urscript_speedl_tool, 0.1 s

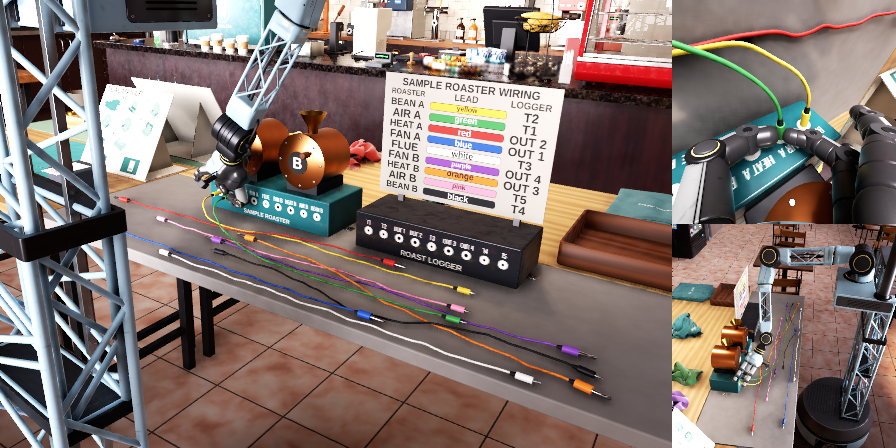R -291 530 1579, -20 77 61, -68 -55 48, 4, tips 0 -19 160, 30 94 176, 0 8 161, -30 94 176. Base. Camera 586, 1 36 93, 100 -3 0

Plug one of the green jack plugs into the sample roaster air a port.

speedl(in_tool([0.000, 0.000, 0.000, 0.00, 0.00, 0.00]), a=5)
rq_move(244)
set_thumb([0.000, -0.012, 0.002])
set_index([0.000, 0.000, 0.000])
set_middle([0.000, 0.000, 0.000])
set_ring([0.000, 0.000, 0.000])
set_base([0.000, 0.000, 0.00])
